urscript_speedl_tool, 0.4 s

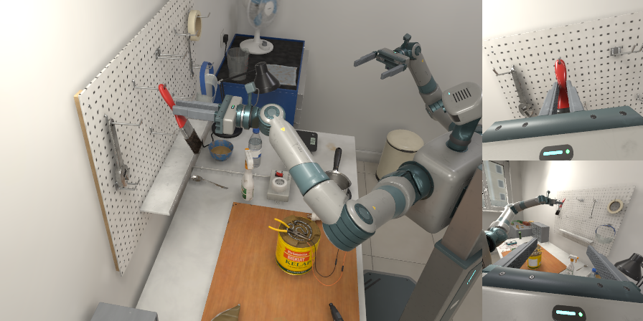R 548 759 1563, -80 7 -59, -59 3 81, 128. L -150 617 998, -98 0 19, 19 2 98, 21. Camera 2052, 2 62 78, 100 -3 0

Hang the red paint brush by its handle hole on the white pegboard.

speedl(in_tool([0.000, 0.000, 0.000, 0.00, 0.00, 0.00]), a=5) # right
rq_move(0) # right
speedl(in_tool([-0.023, -0.001, 0.033, 0.02, 0.54, 0.00]), a=5) # left
rq_move(254) # left
